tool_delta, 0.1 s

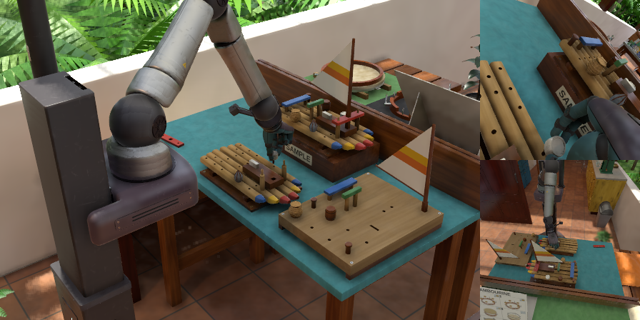R 77 896 1566, 0 100 0, 40 0 92, 20, tips 16 28 124, 24 63 125, 6 63 125, -10 43 56, -22 42 51. Base. Camera 986, -1 50 86, 100 3 0

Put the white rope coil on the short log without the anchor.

R500500502500500500485t500511497i500496499m500494498r500500500l501499500
